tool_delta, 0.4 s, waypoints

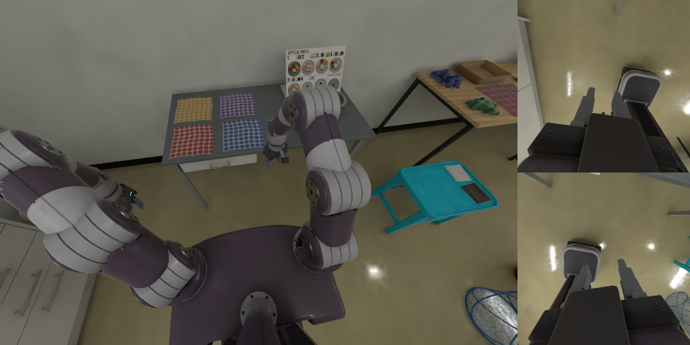R 72 670 473, 0 100 1, 85 0 52, 50. L -506 673 254, 0 100 -1, 99 0 17, 33. Base. Head -10 58. Camera 1603, 0 85 53, 100 0 0

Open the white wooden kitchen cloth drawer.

R499500510 L561543574519522541500 B500500500
